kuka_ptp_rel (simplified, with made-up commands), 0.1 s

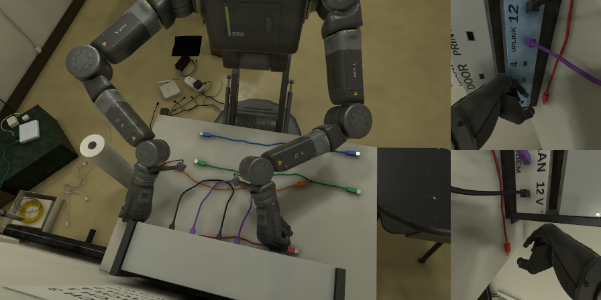R joints 86 42 -100 91 23 -67 34, 632 -291 849, 27 -66 -70, 92 39 0, 15, tips 15 26 125, 15 68 125, 6 43 74, -10 40 66, -22 39 60. L joints 61 15 -62 80 -1 -89 17, 635 162 852, 18 70 -69, -97 25 0, 15, tips 15 -26 125, 15 -68 126, 7 -44 74, -10 -40 66, -21 -39 60. Torso joints 249. Camera 756 89 1653, -41 -15 -90, -17 98 -9

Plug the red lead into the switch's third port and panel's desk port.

R: PTP_REL {A1 -0.15, A2 -0.36, A3 0.04, A4 -0.41, A5 -0.01, A6 -0.29, A7 0.19}
R: GRIP(15.0)
L: PTP_REL {A1 -0.03, A2 -0.21, A3 0.05, A4 -0.48, A5 -0.06, A6 0.12, A7 0.20}
L: GRIP(14.8)
